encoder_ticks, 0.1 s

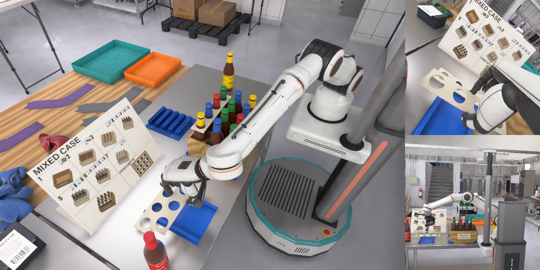R joints -72 52 62 -62 70 73, 417 683 109, 2 0 -100, 100 0 2, 32, tips 21 31 176, 22 105 178, 9 64 89, -15 60 80, -31 60 73. Torso joints 522. Base. Camera 137 1034 859, 34 -61 -71, -88 -48 0
1232,2637,2756,1339,2850,2875,32,21,31,176,22,105,178,9,64,89,-15,60,80,-31,60,73,522,0,0,2048

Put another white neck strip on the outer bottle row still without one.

1232,2609,2757,1341,2874,2846,17,22,45,174,23,90,176,9,64,89,-15,61,79,-31,59,73,522,0,0,2048
